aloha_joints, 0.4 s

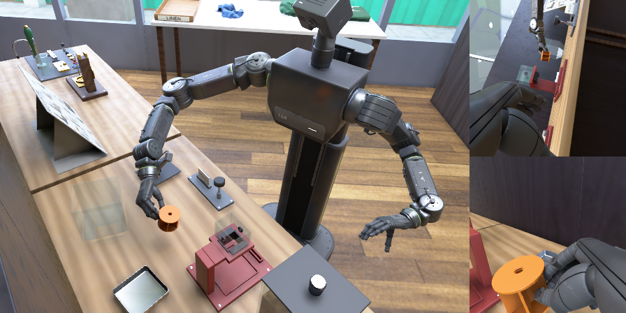R joints 61 50 -73 83 108 -26 11, 617 -150 120, -1 71 -70, 98 16 14, 0, tips 13 33 104, 20 45 105, 5 44 105, -8 35 47, -18 35 43. L joints -55 11 48 120 -61 63 54, 228 373 39, 72 -3 -69, -40 80 -45, 81, tips 13 10 103, 18 -89 104, 3 -90 105, -11 -90 102, -24 -88 86. Torso joints 686. Camera 998 377 880, -62 -45 -64, -62 78 5
[-0.966, 0.198, 0.841, 2.097, -1.063, 1.099, 0.948, 1.00, 0.013, 0.010, 0.103, 0.018, -0.089, 0.104, 0.003, -0.090, 0.105, -0.011, -0.090, 0.102, -0.024, -0.088, 0.086, 1.070, 0.869, -1.273, 1.451, 1.888, -0.461, 0.198, 0.00, 0.013, 0.033, 0.104, 0.020, 0.045, 0.105, 0.005, 0.044, 0.105, -0.008, 0.035, 0.047, -0.018, 0.035, 0.043, 0.686]

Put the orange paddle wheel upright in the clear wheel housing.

[-0.966, 0.197, 0.840, 2.096, -1.063, 1.099, 0.948, 1.00, 0.013, 0.010, 0.103, 0.018, -0.089, 0.104, 0.003, -0.090, 0.105, -0.011, -0.090, 0.102, -0.024, -0.088, 0.086, 1.342, 0.891, -1.301, 1.580, 1.725, -0.658, 0.081, 0.00, 0.014, 0.045, 0.100, 0.019, 0.040, 0.103, 0.005, 0.039, 0.103, -0.009, 0.036, 0.047, -0.018, 0.034, 0.044, 0.687]
